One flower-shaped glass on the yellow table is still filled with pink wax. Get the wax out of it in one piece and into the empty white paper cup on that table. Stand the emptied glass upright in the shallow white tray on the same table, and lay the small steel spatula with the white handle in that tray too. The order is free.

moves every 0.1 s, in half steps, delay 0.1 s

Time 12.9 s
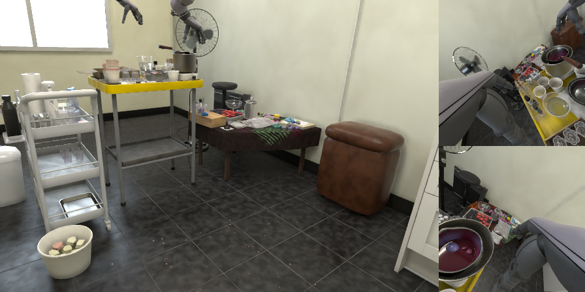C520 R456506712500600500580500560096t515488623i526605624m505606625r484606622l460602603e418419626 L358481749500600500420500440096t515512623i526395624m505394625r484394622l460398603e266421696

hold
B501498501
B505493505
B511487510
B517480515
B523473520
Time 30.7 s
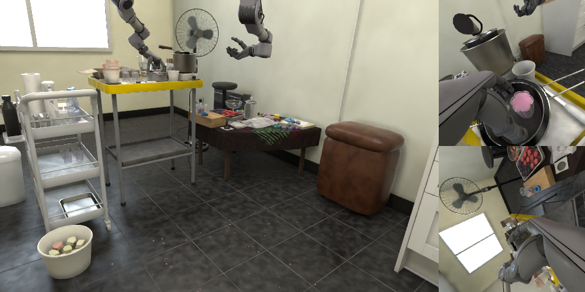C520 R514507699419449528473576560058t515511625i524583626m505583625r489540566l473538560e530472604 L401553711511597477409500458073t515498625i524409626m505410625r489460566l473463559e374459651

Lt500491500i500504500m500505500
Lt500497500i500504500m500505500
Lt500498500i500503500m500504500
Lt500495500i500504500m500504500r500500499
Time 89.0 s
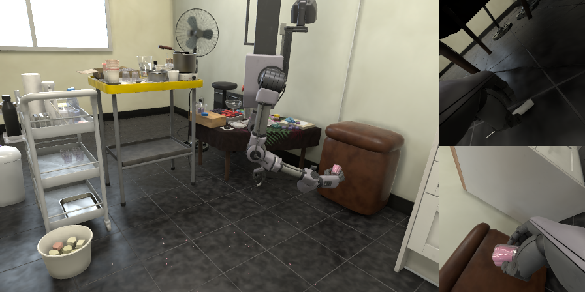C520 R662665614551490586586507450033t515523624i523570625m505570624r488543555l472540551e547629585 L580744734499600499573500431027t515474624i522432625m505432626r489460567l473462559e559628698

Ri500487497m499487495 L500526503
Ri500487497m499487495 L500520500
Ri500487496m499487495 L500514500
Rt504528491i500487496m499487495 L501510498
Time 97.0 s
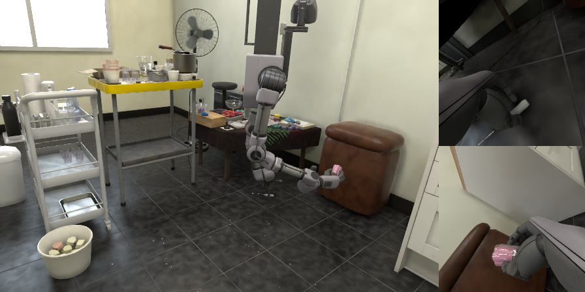C520 R662665614551490586586507450033t515523624i523571625m505571625r488543555l472540551e547629585 L593746696499600500471500404027t515474624i522433625m505433625r489460565l473462559e550627680

Ri500487497m499486495 L540466501488522506500
Ri500487497m499486495 L560474501485532506500
Ri500487497m499486495 L564480502488536506500
Ri500487497m499486495 L559480503489538504500
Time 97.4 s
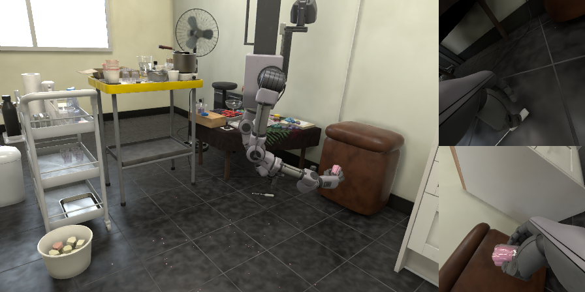C520 R662665614551490586586507450033t515523624i523571625m505571625r488543555l472540551e547629585 L599739696494600493458492410027t515474624i522433625m505432625r489460566l473462559e542625681

Ri500487497m499486495 L552478502489538504500
Ri500487497m499486495 L544478502492538504500
Ri500487497m499486495 L544478502494540501500
Ri500487497m499486495 L543478503497540500500
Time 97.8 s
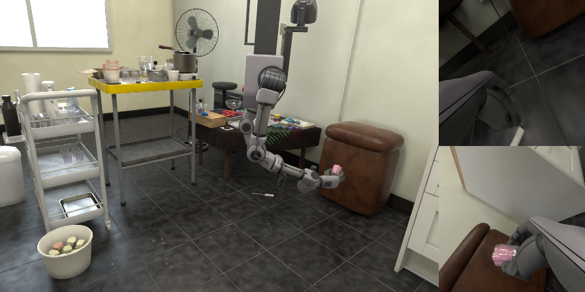C520 R662665614551490586586507450033t515523624i523571625m505571625r488543555l472540551e547629585 L611734696488599488434483427027t515474624i522433625m505432625r489460566l473462559e543625685

Ri500487497m499486495 L539478505497540500500
Ri500487497m499486495 L535480504500540500500
Ri500487497m499486495 L528482507501540498500
Ri501487497m499486495 L525482507503540500500
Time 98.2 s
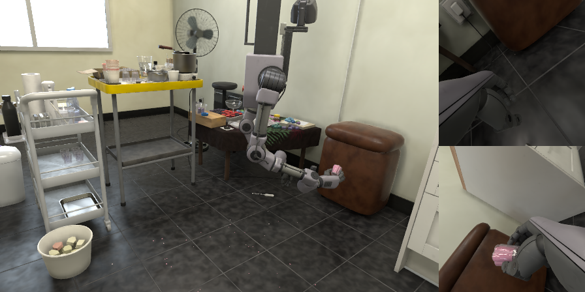C520 R662665614551490586586507450033t515523624i523571625m505571625r488543555l472540551e547629585 L618730697485598490417482446027t515474624i522433625m505432625r489460566l473462559e543625687

Ri501487497m499486495 L522484507504540501500
Ri501487497m499486495 L521488506504540501500
Ri501487497m499486495 L517490508504540501500
Ri501487497m499486495 L514492508506540499500
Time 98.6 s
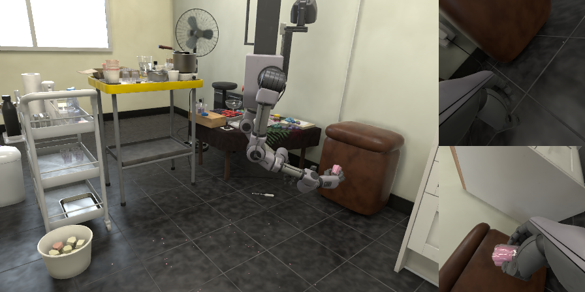C520 R662665614551490586586507450033t515523624i523571625m505571625r488543555l472540551e547629585 L623726699483599498405483474027t515474624i522433625m505432625r489460566l473462559e544626691

Rt504527491i501487497m499486495 L508496509507540501500
Ri501487497m499486495 L504498508508538503500
Ri501487497m499486495 L502500507508538503500
Ri501487497m499486495 L502502507508540503500
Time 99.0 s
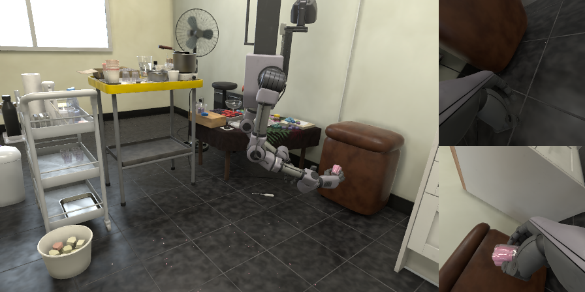C520 R662665614551490586586507450032t515523624i523571625m505571625r488543555l472540551e547629585 L625726701483598507402483501027t515474624i522433625m505432625r489460566l473462559e545626693

Ri501487497m499486495 L497506508508540503500
Ri501487497m499486495 L492508507506540505500
Ri501487497m499486495 L491510505505540507500
Ri501487497m499486495 L489510504503540505500
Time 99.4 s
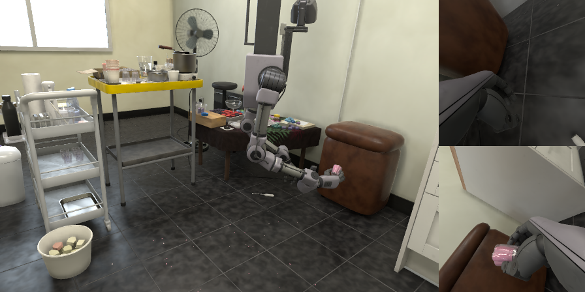C520 R662665614551490586586507450032t515523624i523571625m505571625r488543555l472540551e547629585 L624727703484597516405480525027t515474624i522433625m505432625r489460566l473462559e546626695

Ri501487497m499486495 L485512503503540505500
Ri501487497m499486495 L480514502503538505500
Ri501487497m499486495 L479516501502538507500
Ri501487497m499486495 L477516500501538506500
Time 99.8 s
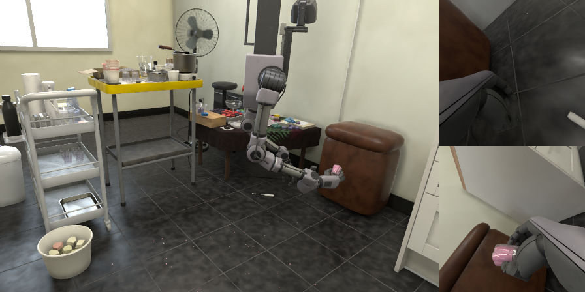C520 R662665614551490586586507450032t515523624i523571625m505571625r488543555l472540551e547629585 L621729704485596523417475549027t515474624i522433625m505432625r489460566l473462559e547626698

Rt503527491i501487497m499486495 L476516499499540507500
Ri501487497m499486495 L474516497498538506500
Ri501487497m499486495 L473516499496538505500
Ri501487497m499486495 L470516497495538506500
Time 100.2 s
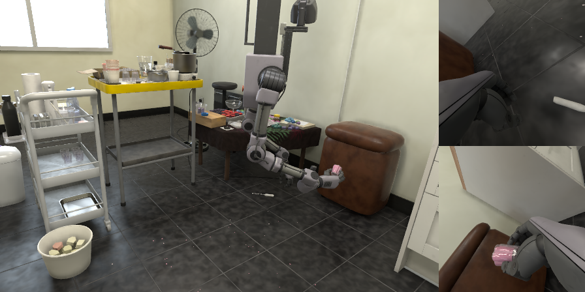C520 R662665614551490586586507450032t515523624i523571625m505571625r488543555l472540551e547629585 L616733703489596527437472573027t515474624i522433625m505432625r489460566l473462559e549626701

Ri501487497m499486495 L468516495493540505500
Ri501487497m499486495 L468516493491540505500
Ri501487497m499486495 L467514494491538505500
Ri501487497m499486495 L465512493489536504500
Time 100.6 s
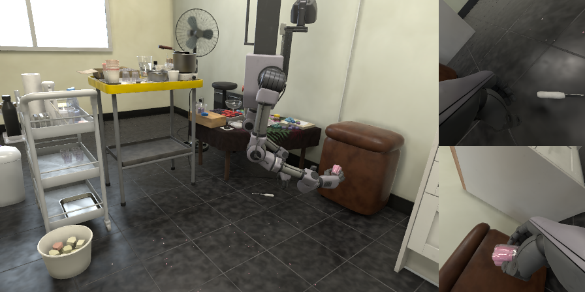C520 R662665614551490586586507450032t515523624i523571625m505571625r488543555l472540551e547629585 L610736702492596525458474587027t515474624i522433625m505432625r489460566l473462559e550626703

Ri501487497m499486495 L462512490488536503500
Ri501487497m499486495 L461510488485536503500
Ri501487497m499486495 L461508488483536502500
Ri501487497m499486495 L461506488482534501500
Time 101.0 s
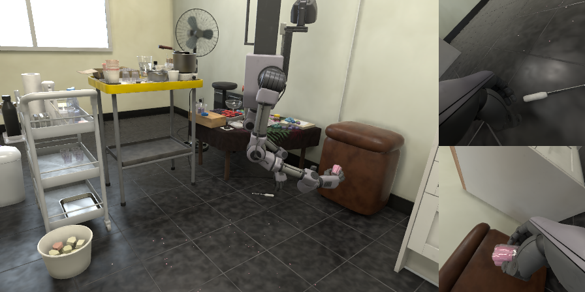C520 R662665614551490586586507450032t515523624i523571625m505571625r488543555l472540551e547629585 L602738700496598518484481597027t515474624i522433625m505432625r489460566l473462559e552626705

Ri501487497m499486495 L461506488480534500500
Ri501487497m499486495 L464504487480530500500
Ri501487497m499486495 L472500491483524499500
Ri501487497m499486495 L482500494488516499500
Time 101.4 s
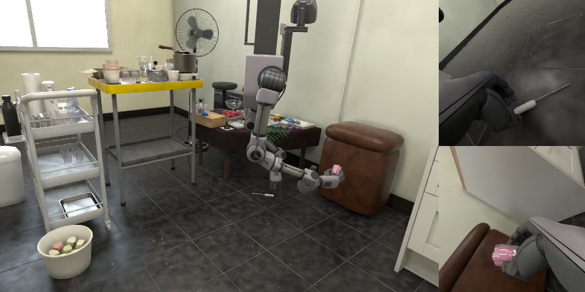C520 R662665614551490586586507450032t515523624i523571625m505571625r488543555l472540551e547629585 L595740697499600506507494600027t515474624i522433625m505432625r489460566l473462559e553626707

Ri501487497m499486495 L491500495493508499500
Ri501487497m499486495 L497500498
Ri501487497m499486495
Ri501487497m499486495
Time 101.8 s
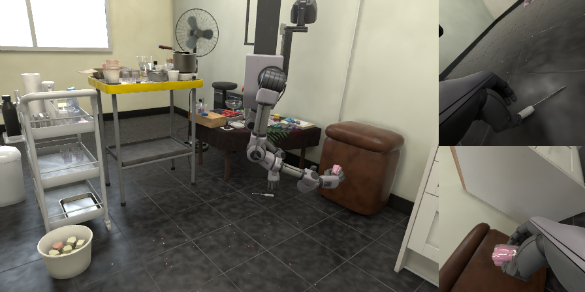C520 R662665614551490586586507450032t515523624i523571625m505571625r488543555l472540551e547629585 L592740696500600499515501599027t515474624i522433625m505432625r489460566l473462559e554626708

Ri501487497m499486495
Ri501487497m499486495
Ri501487497m499486495 L500506500t500502500i500498500m500498500
Ri501487497m499486495 L500516500502502501500
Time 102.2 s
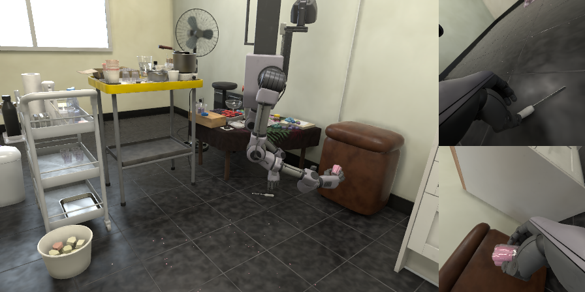C520 R662665614551490586586507450032t515523624i523571625m505571625r488543555l472540551e547629585 L592740696500600500515500599027t515474624i522433625m505432625r489460566l473462559e554626708

Ri501487497m499486495 L498526499
Ri501487497m499486495 L500534497500504500500
Ri501487497m499486495 L500536497
Ri501487497m499486495 L501528498
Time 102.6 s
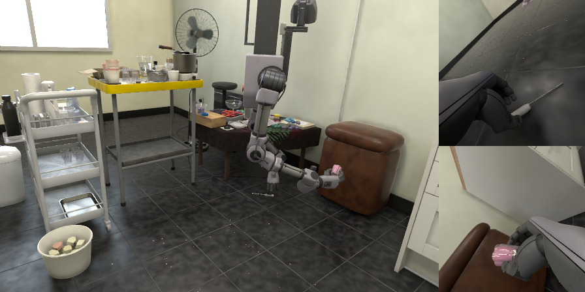C520 R662665614551490586586507450032t515523624i523571625m505571625r488543555l472540551e547629585 L591746696500600500517500599031t515476624i522431625m505431625r489460566l473462559e564628705

Ri501487497m499486495 L500520500
Ri501487497m499486495 L497516500
Ri501487497m499486495 L498512499
Ri501487497m499486495
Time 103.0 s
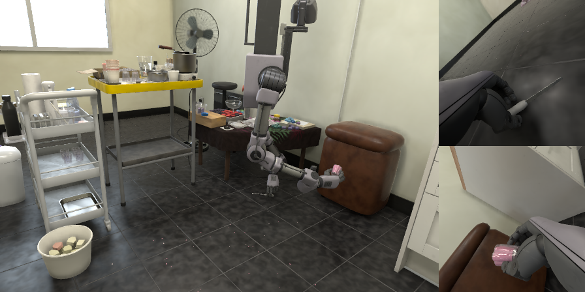C520 R662665614551490586586507450032t515523624i523571625m505571625r488543555l472540551e547629585 L591750696500600500517500599031t515476624i522431625m505431625r489460566l473462559e571628703

Ri501487497m499486495 L500504500500502500500
Ri501487497m499486495
Rt502527492i501487497m499486495 L500502497
Ri501487497m499486495
